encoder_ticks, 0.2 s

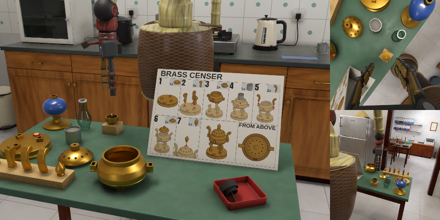R joints 27 32 18 111 0 19 -141, 482 -226 182, 0 0 -100, -91 -41 0, 70. Torso joints 387. Camera 1680 57 551, -93 -6 -35, -7 100 0
2353,2415,2248,3306,2050,2263,443,70,387

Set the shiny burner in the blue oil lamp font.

2357,2454,2267,3285,2038,2231,458,70,387
